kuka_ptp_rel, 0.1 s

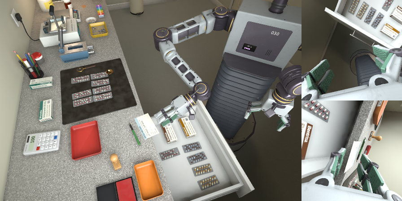R joints 76 47 -86 104 17 -93 5, 706 -300 177, 70 -54 -46, 38 -27 89, 45. L joints 104 32 -89 91 -78 98 -121, 578 93 282, 0 0 -100, 0 -100 0, 112. Torso joints 264. Camera 1157 -110 940, -54 -30 -78, -47 88 -1

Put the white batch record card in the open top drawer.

R: PTP_REL {A1 -0.18, A2 0.01, A3 -0.36, A4 0.03, A5 -0.88, A6 0.19, A7 0.23}
